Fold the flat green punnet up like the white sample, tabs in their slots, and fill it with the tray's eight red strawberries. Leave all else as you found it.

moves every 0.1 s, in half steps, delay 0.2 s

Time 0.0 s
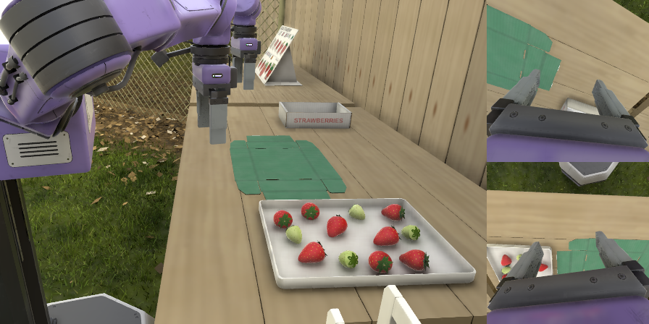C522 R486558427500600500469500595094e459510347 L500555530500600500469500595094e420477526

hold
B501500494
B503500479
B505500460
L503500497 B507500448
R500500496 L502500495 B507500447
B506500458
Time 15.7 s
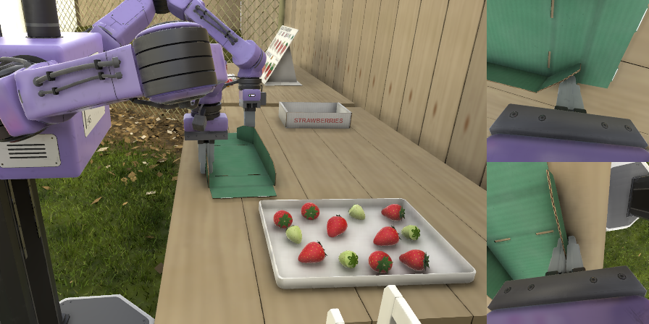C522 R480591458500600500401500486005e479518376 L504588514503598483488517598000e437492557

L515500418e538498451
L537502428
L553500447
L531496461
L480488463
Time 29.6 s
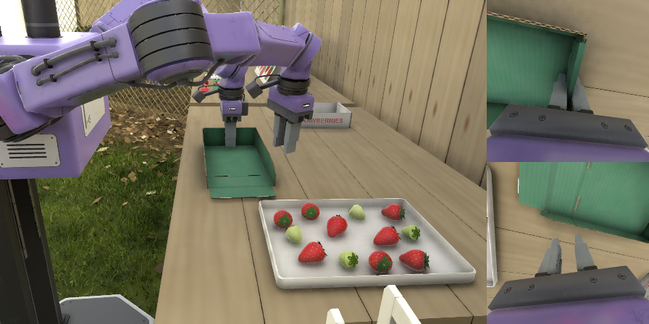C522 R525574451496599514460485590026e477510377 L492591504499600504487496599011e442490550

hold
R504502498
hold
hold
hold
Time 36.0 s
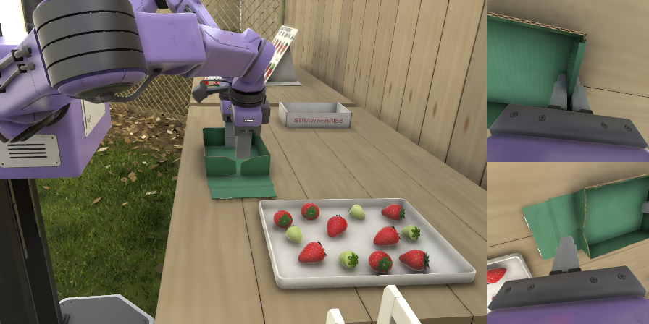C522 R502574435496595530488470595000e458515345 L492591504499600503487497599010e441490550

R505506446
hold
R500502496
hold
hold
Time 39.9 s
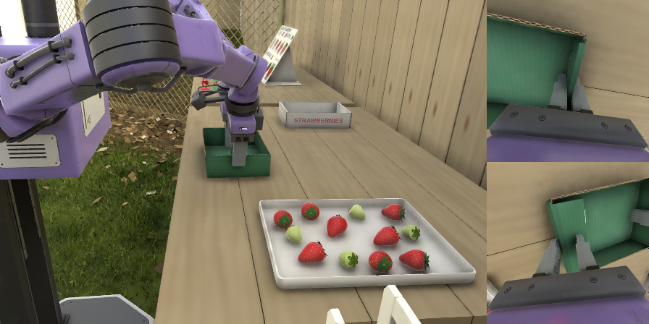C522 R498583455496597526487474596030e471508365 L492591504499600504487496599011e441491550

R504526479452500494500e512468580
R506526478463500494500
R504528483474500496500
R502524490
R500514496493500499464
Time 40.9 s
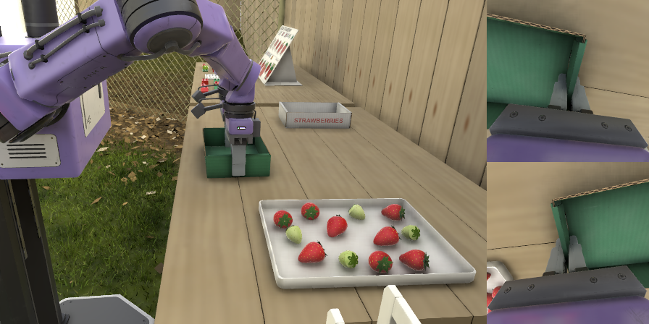C522 R499589452500600496487504599010e474502381 L492591504499600504487496599011e442491550

hold
R501506502498500501506
R500512500
R500518500
R500522500
R500524500
R498522501498500501506
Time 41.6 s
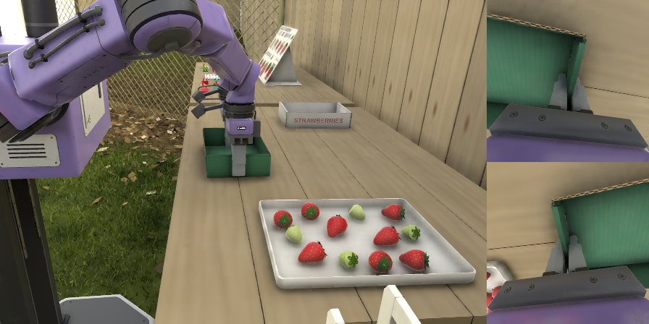C522 R499590452501600496487504599011e474502381 L492591504499600504487496599011e442491550

hold
hold
hold
hold
R526506485496500502490 L526502485
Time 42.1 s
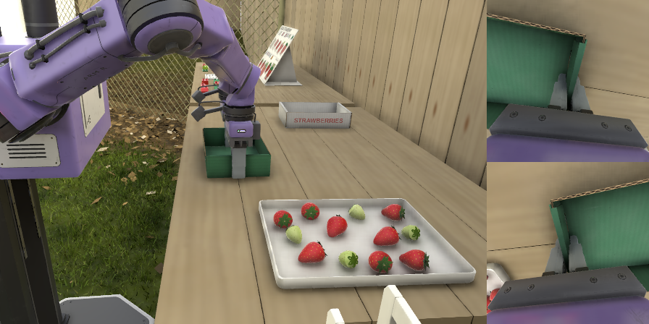C522 R499591452501600496487504599011e474503381 L492591504499600504487496599011e442491550

R551500467e504514483 L551502467
R575498451e504520474 L575502451
R584498443 L582502443
R584498443 L582502443
R583500445 L581502446
R583500445 L583502445
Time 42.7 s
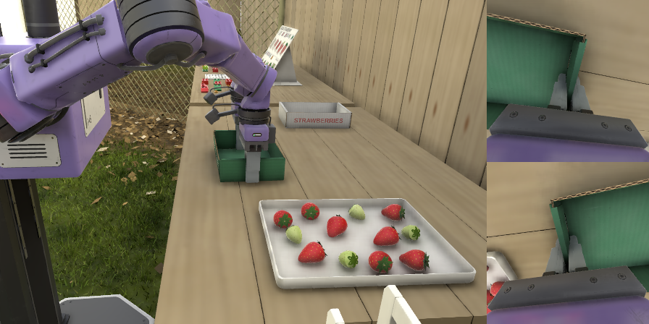C522 R510591444500600497487503599010e475507376 L503591496498600504487496599011e450495541

R583500445e508524492 L582502443e549546431
R582500443 L582502443
R581500446 L579502445
R568500456 L566502455
R551500467 L549502466
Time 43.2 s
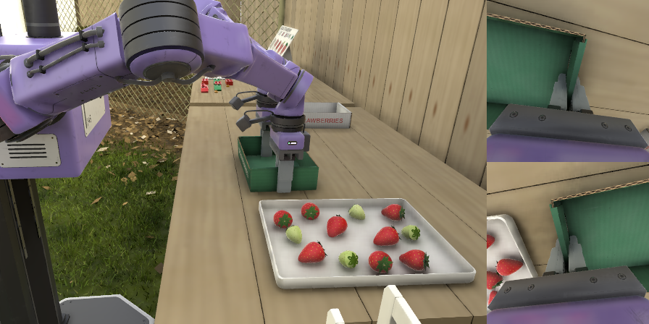C522 R526591433500600497487503599010e476512373 L520591485498600504487496599011e460504528

R529500481 L529502481
R513500490496500500514 L516502491504502498513
hold
R502500499
R502500499497500499500
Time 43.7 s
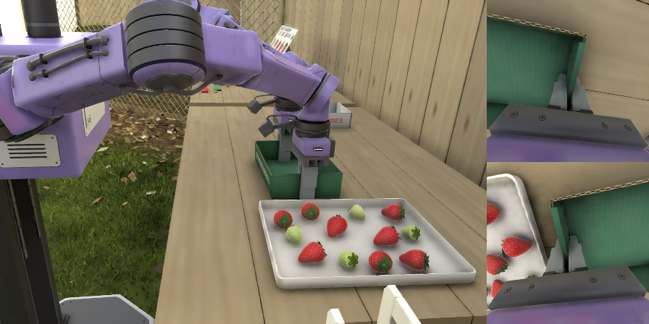C522 R534591428500600496486504599024e477513373 L527591480499600504487496599024e463509522

R502496499 L500498500
R503468501504500500500 L500470500496500500500
R502436504510500502500e487484484 L502436499490500498500
R502414504512500502500e484478483 L502412499490498498500
R498416501e484476487 L498412501493500499500
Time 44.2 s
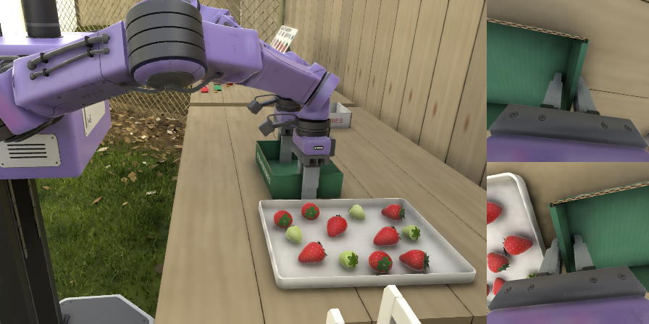C522 R534589428500600496486504599024e476512373 L528589480499600504487496599024e462507523

R501442487e488482488 L497442512
R503474477500500500500e491494484 L497472523
R504494479e495500487 L499494522
hold
hold
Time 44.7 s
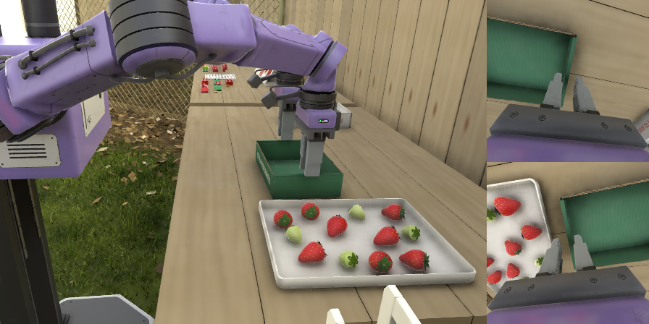C522 R535576426500600500486500599024e474509370 L527576482500600500487500599024e459502526

hold
hold
R500510500 L498510501
R499520498500502500500 L498520501500498500500
R499524498 L498524501
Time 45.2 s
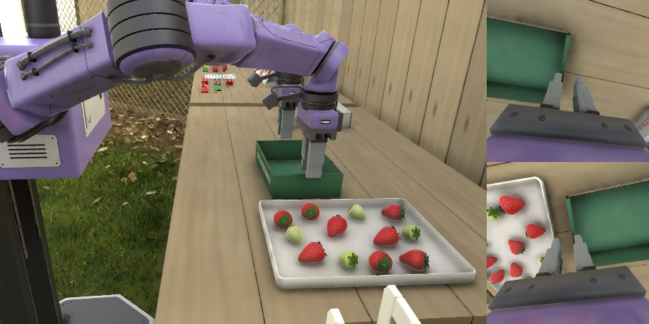C522 R535577425500600500486500599024e473509370 L527577483500600500487500599024e459502527

R500522500 L500522500
R502520499 L500518500
hold
hold
hold
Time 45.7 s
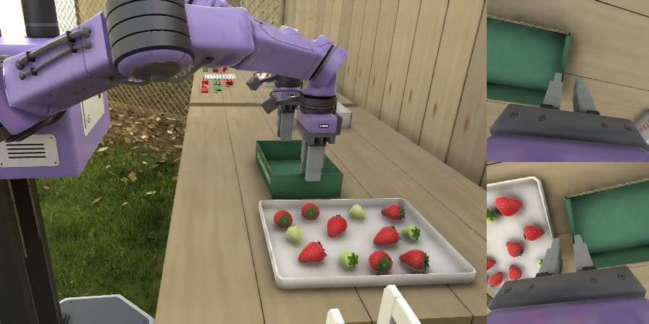C522 R535578425500600501487499599024e474510370 L527578483501600499486501599024e459503527

R501502497 L500502500
R501486497498494501521 L498482505503500501526
R501476491498470501500 L492450527e482476523
R497470484499442498500 L481416554e467458545
R495476472499420498500 L473396581500500500500e455452563
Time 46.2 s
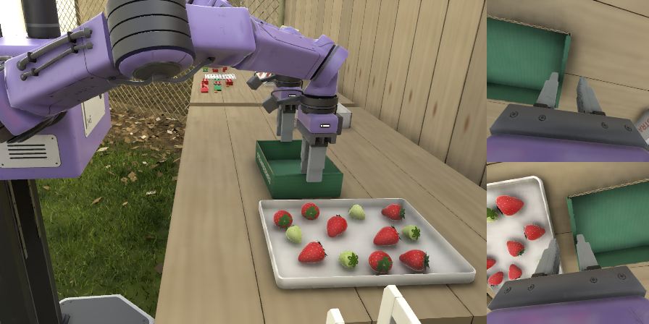C522 R535577425500600500483500599045e473509369 L527576484500600500486500599050e458501528

R493486462500408500500 L469400591e449452565
R494498450498404501500 L478430570e462468549
R494502446498404501500
R494506446500404500500e487534453
R495510448500406500500e486536456
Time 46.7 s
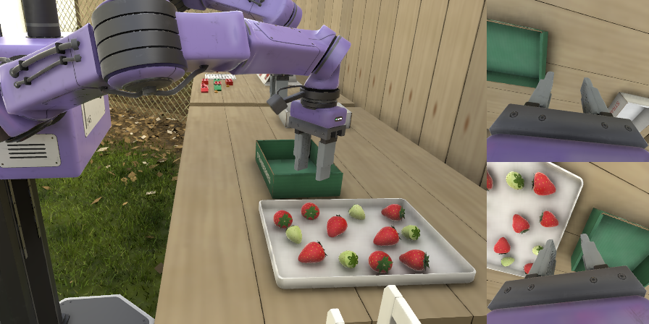C522 R534574417500600500430500571045e471513362 L523560498500600500486500599050e450493539

R494526455500418500500e487540460
R495540463500434500500
R496536476498458501500
hold
R500508496
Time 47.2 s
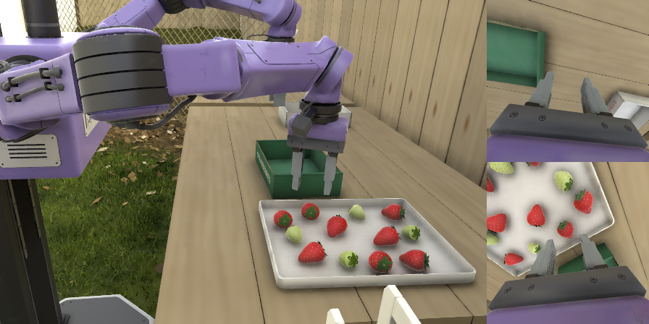C522 R533579408500600500403500525045e469520354 L523559498500600500486500599050e450493539

hold
hold
hold
R500522500
R501542497502500499497
R501554497
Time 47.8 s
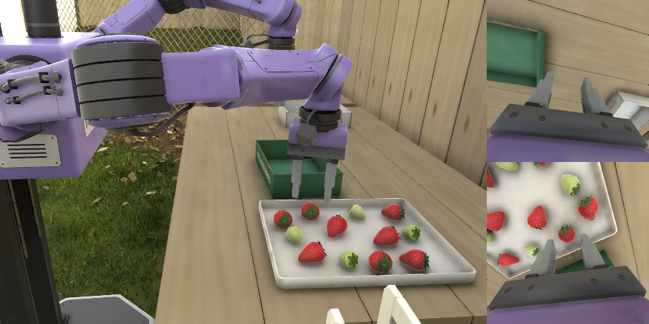C522 R533580408500600500402500522045e469521354 L523559498500600500486500599050e450493539

R501552497502500499497
R500536500
R498520501500500500497
R500506500
R500502500500500500497
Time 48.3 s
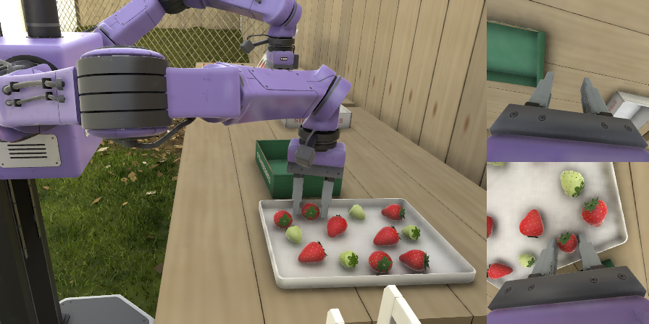C522 R533589408500600500402500522036e469524354 L523559498500600500486500599050e450493539

hold
R500500500500500500497
hold
R501494502
R500462504e498490501
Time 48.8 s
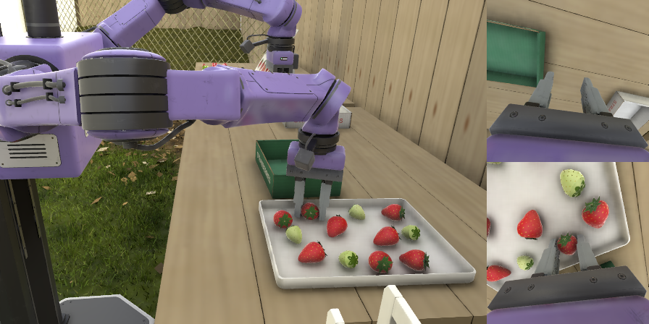C522 R533590407500600500402500522032e469524354 L523559498500600500486500599050e450493539

R500426511500504500500e498478505
R503414532500524500500
R506424554500546500500
R509448583500570500500
R511470602500584500500
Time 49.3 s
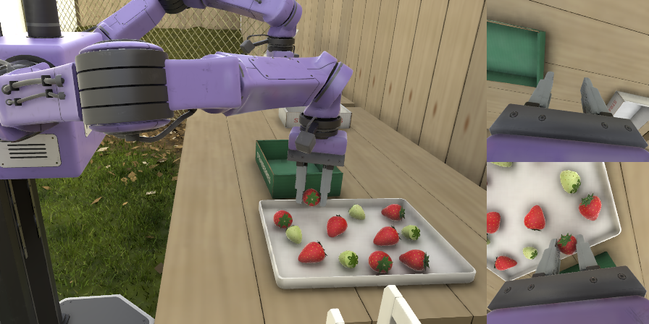C522 R533580410500600500404500528031e470519356 L523559498500600500486500599050e450493539

R512484615500592500500e533462593
R513488618500596500500e532468601
R514490620500598500500e526472606
R512490621500596500500e522476612
R512494625501590497500e518482619
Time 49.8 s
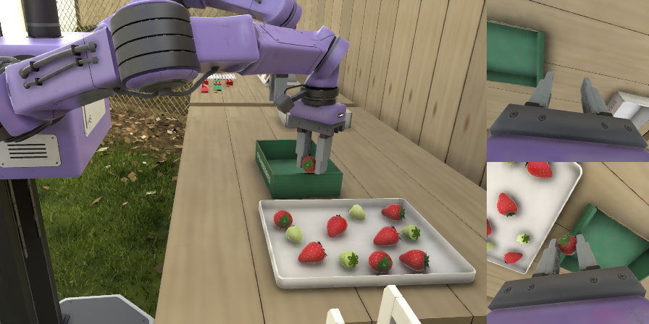C522 R536574431500600500436500577031e477511375 L523559498500600500486500599050e450493539

R512496632501578497500e515494626
R515500643501552497500e512514641
R517504647502528499500e507534649
R511504613
hold
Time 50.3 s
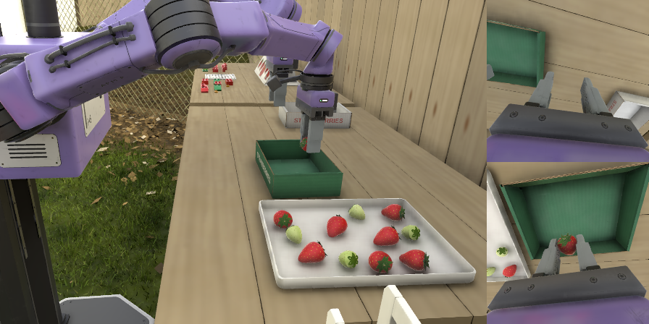C522 R539573457500600500485500599031e480511402 L523559498500600500486500599050e450493539

hold
hold
R500500500
hold
R500518504
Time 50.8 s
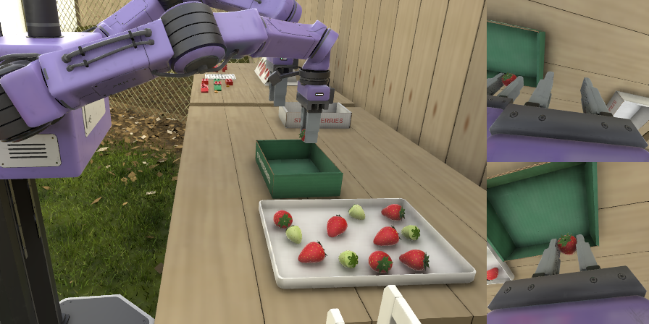C522 R540573468500600500487500599031e480514410 L523559498500600500486500599050e450493539

R497546508500498500500
R497572508
R498582505
R499572503
R498552501
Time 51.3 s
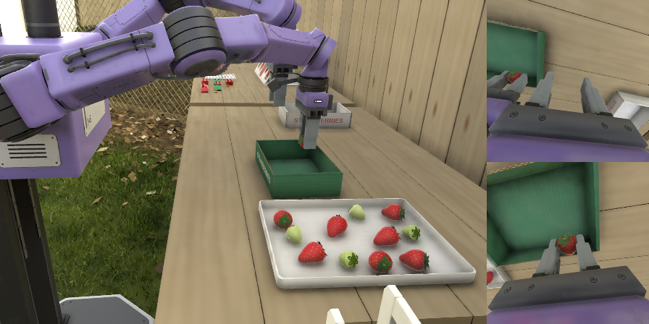C522 R540581469500600500487500599031e481517411 L523559498500600500486500599050e450493539

R500532500
R500518500
R500508500500500500511
hold
R500500500
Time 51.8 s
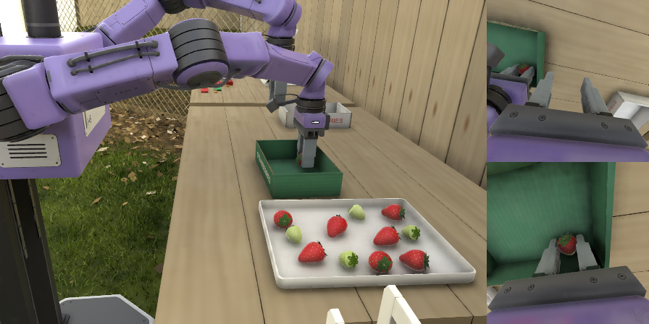C522 R540590470500600500487500599031e481520411 L523559498500600500486500599050e450493539

hold
R500472500e499494498
R499422498e494472496
R501396471500496500503e492454471
R501408426500490500500e494448429 L498498501
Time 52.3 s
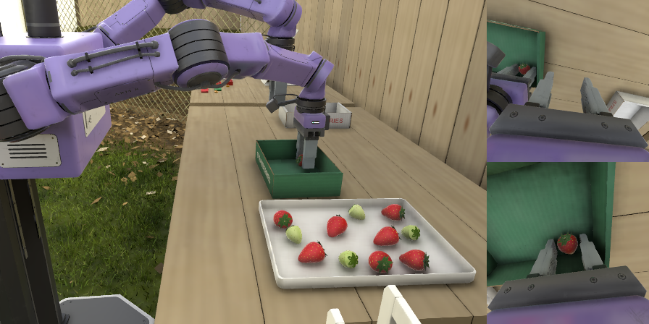C522 R540586470500600500486500599042e481519411 L523559498500600500486500599050e450493539

R503442379498484501500e495456391
R506474350498480501500e492468369
R507492336500478500500e489482361
R503500334501478502500e481494363
R503502334501478502500e475502369
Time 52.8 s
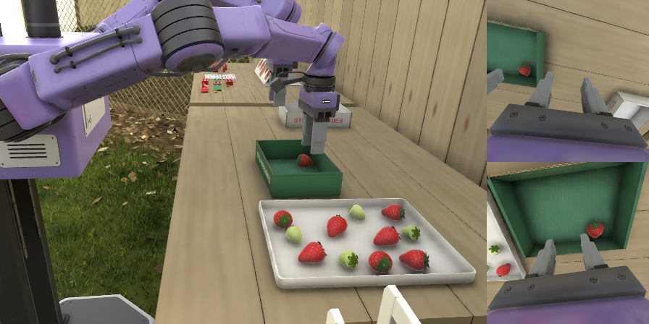C522 R541574448501600500476500597045e479510391 L523559498500600500486500599050e450493539

R502502332498478501500e470510378
R504504331498478501500e464516385
R504506331498478501500e459520393
R504516342498478501500e460526406
R502536362498482501500
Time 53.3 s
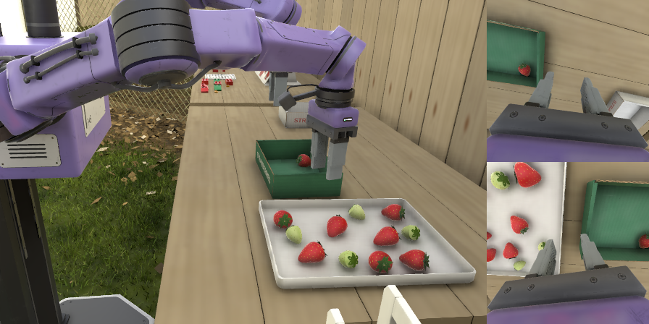C522 R541574414501600500462500592045e473512366 L523559498500600500486500599050e450493539

R501542400498486501500
R501532441
R501516476
hold
hold
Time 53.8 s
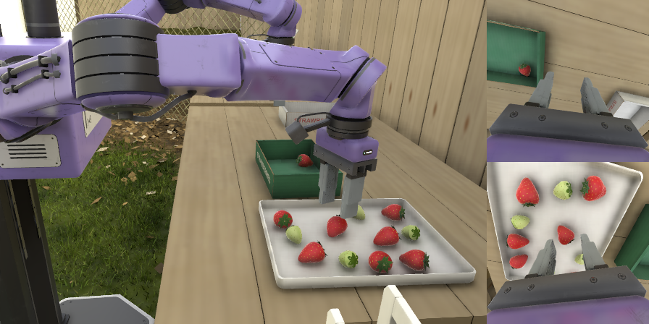C522 R542580395500600500454500589045e468516355 L523559498500600500486500599050e450493539

hold
R497522497501500502500
R494542496501500502497
R494554496
R497550499500502500497
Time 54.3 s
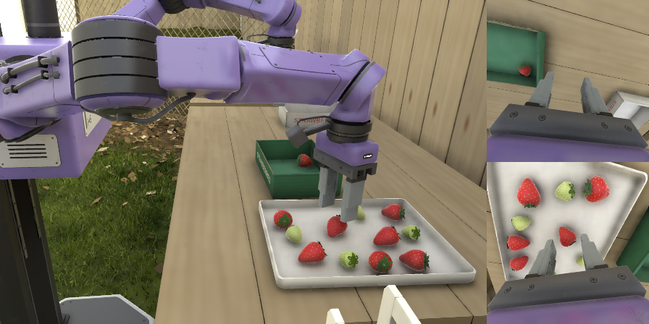C522 R541583395500600500453500588042e468517355 L523559498500600500486500599050e450493539

R500534500
R500518500500500500497
hold
R500502500502500499497
hold
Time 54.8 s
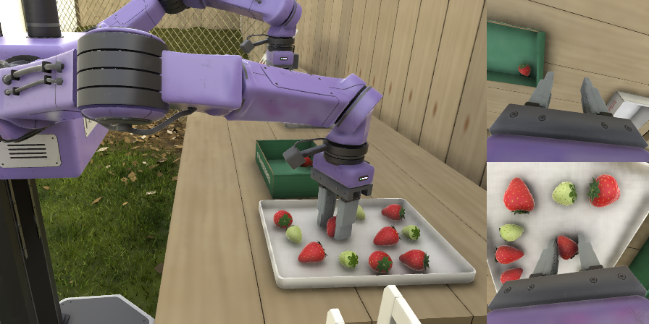C522 R541590394499600500454500589036e469519355 L523559498500600500486500599050e450493539

R500500500500500500497
hold
R498492501
R498458505e495490498
R496422517500502500500e496474506
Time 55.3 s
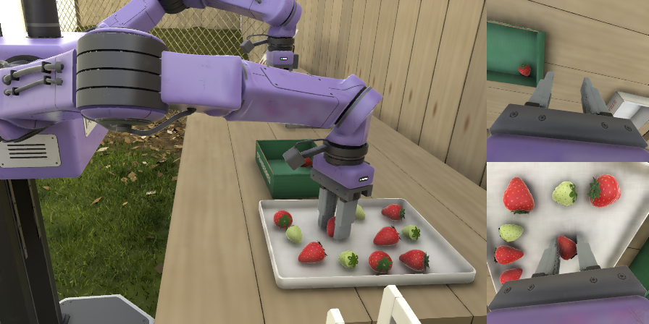C522 R541590394499600500454500589032e469519355 L523559498500600500486500599050e450493539

R490410559500510500500e504462524
R481424608500520500500e514454548
R475452650500526500500e526456572
R471472671500530500500e532458591
R469484678500532500500e533464603
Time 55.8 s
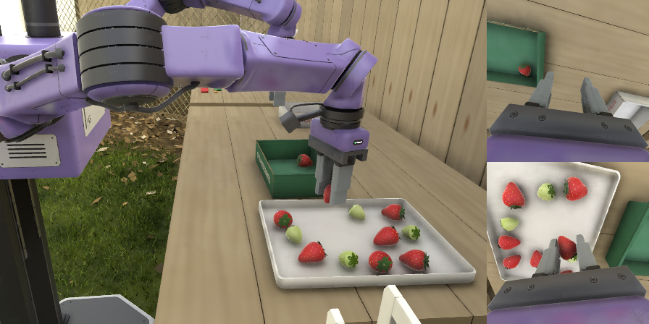C522 R539576408500600500461500592031e470513360 L522559498500600500486500599050e450493539

R468488681500532500500e531468615
R467490683500532500500e526476624
R467494683502528499500e523484631
R467500683502520499500e517496636
R468504675e511508634
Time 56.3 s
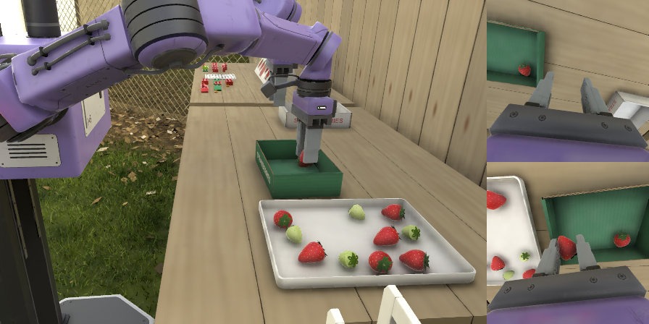C522 R533573444499600499482501598031e477506384 L523559498500600500486500599050e450493539

R476504628
hold
R496500526
hold
hold
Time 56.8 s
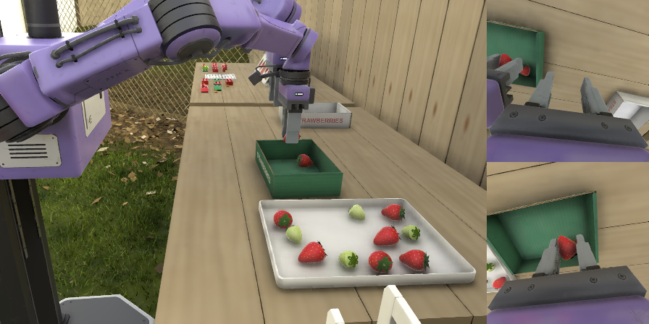C522 R529574468500600500487500599031e478507402 L523559499500600500486500599050e450494539

R501500502
hold
R504516500
R512546502
R516572502
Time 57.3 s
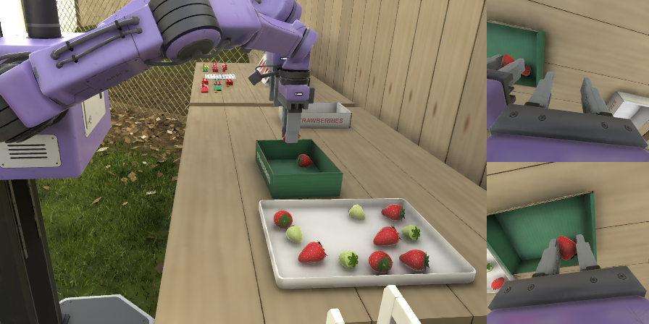C522 R529574468500600500487500599031e478508402 L523559499500600500486500599050e450494539

R512582503
R505572502
R502552499499498498500
R499532498e508518499
R500518500
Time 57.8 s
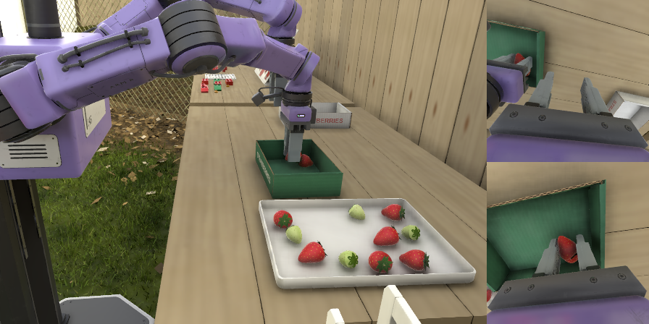C522 R531588469500600500487500599031e480514404 L523559499500600500486500599050e450494539

R500508500500500500511
hold
R500500500
hold
R500472500
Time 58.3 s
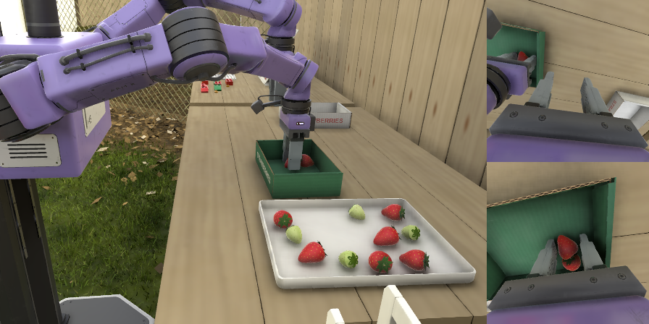C522 R531590469500600500486500599042e481515404 L523559498500600500486500599050e450493539

R502424499
R515398479501502497503
R539408442500506496500e488466462
R562440404501508491500e497482441
R579472379500510489500e501498430
R588490369501510487500e500504428
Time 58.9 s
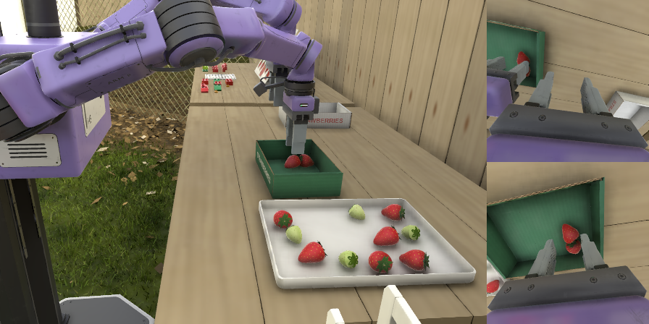C522 R534576464502600500488500599045e479509399 L522559499500600500486500599050e450493539

R591498366501510487500e500512433
R590498364501510487500e500516439
R589500362499512487500e501520447
R590500364499512487500e501524456
R590502364500512485500e506528463
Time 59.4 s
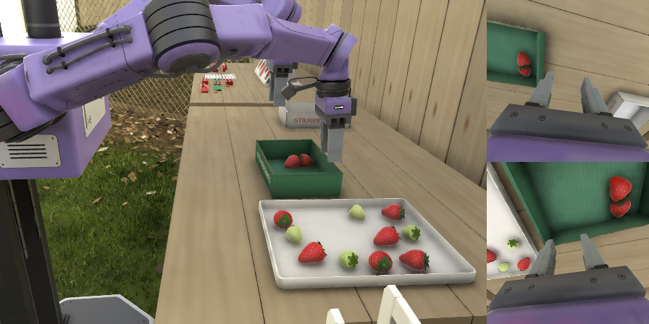C522 R552574437510599501495500600045e479511386 L523559498500600500486500599050e450493539

R585512373500510485500
R574532388499510487500
R554540418
R532532452
hold
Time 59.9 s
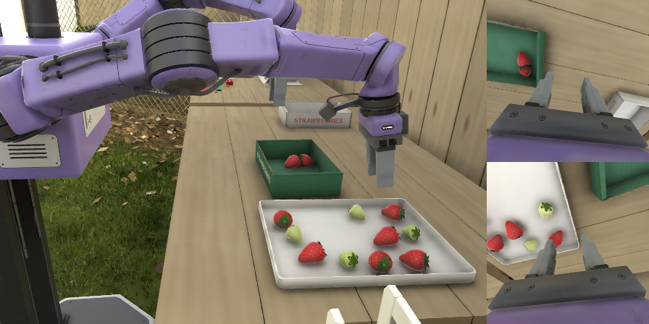C522 R568577412519598500503500600045e481518381 L523559498500600500486500599050e450493539

hold
hold
hold
R504506500501522497500
R508514499501540497500
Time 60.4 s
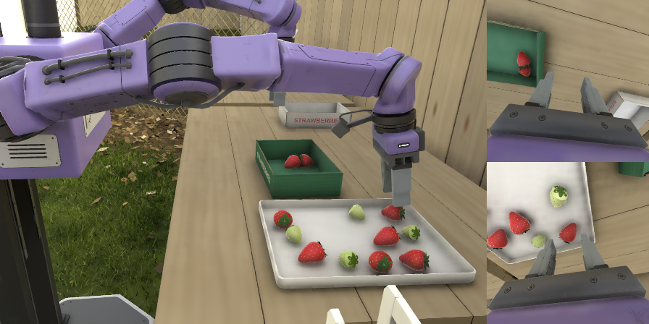C522 R571580408520598499504501600045e481520381 L523559498500600500486500599050e450493539

R506530499501538497500
R504542500502524499497
R503546501502510499496
R502542499
R500526500500500500497
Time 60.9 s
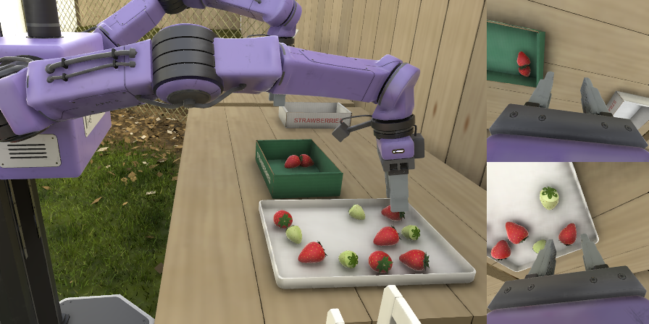C522 R572584408521598496522499597041e482521383 L523559499500600500486500599050e450493539

hold
R498504501500500500497
hold
R499500498500500500497
R500500500
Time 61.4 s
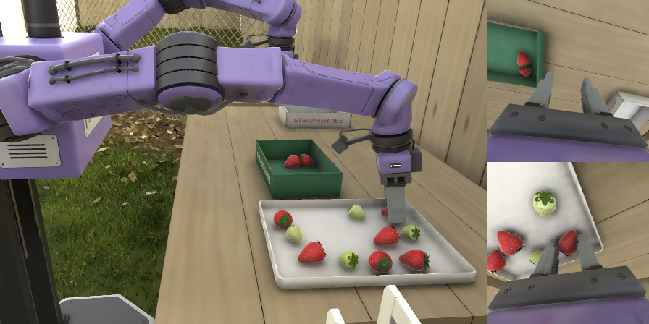C522 R572589408521598496523499597035e482523383 L523559498500600500486500599050e450493539

R500500500500500500497
hold
hold
R500494500
R499462503e496490495
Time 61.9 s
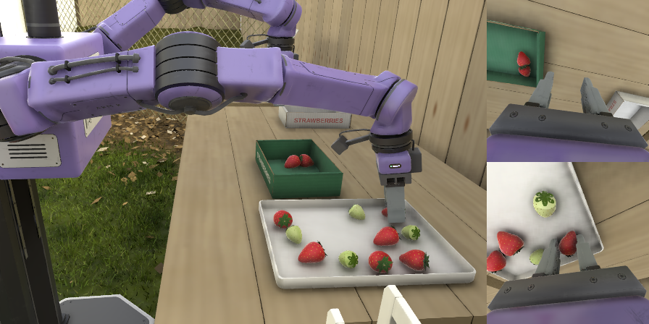C522 R572589407521598496523499597031e482523383 L523559498500600500486500599050e450493539

R491428508500498500500
R467414534499492503500
R437424566499484509500
R412450596499478513500
R395472612500476515500e483456496
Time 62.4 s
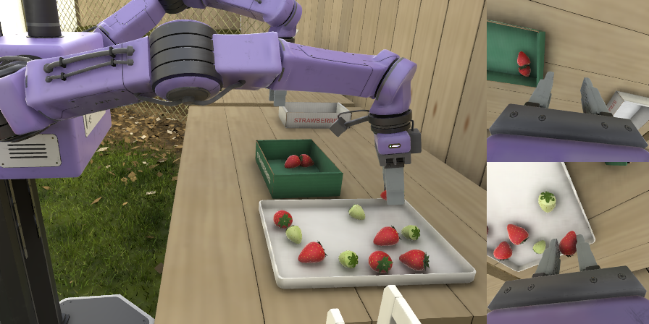C522 R568578412520598496520500598031e480516382 L523559498500600500486500599050e450493539

R388486619501474517500e486464504
R383492624501474517500e490470513
R381494624501472517500e493472525
R380496627501472517500e495476535
R381496624501474517500e496478541
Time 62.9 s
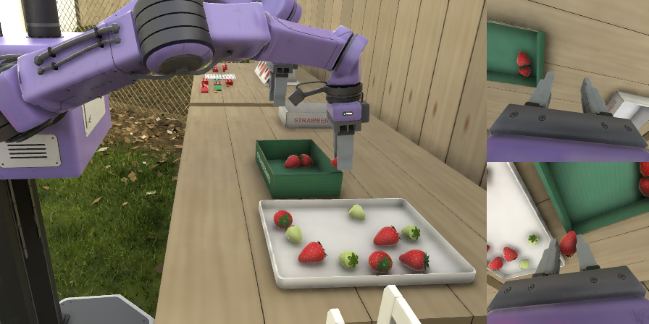C522 R547574435510600499502501600031e477508383 L523559498500600500486500599050e450493539

R383498624500478515500e497480549
R383502624e495478554
R390506619501492506500
R419506586
hold
